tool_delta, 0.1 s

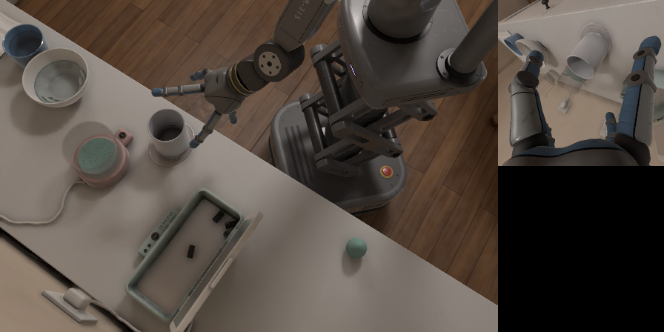R -103 776 401, -67 74 -3, 4 0 -100, 126, tips 0 -72 123, 93 0 112, 0 73 123, -93 0 112. Camera 950, 0 94 34, 100 0 0

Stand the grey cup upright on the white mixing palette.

R494501474500500500500t500500500i504500497m500499500r496500497
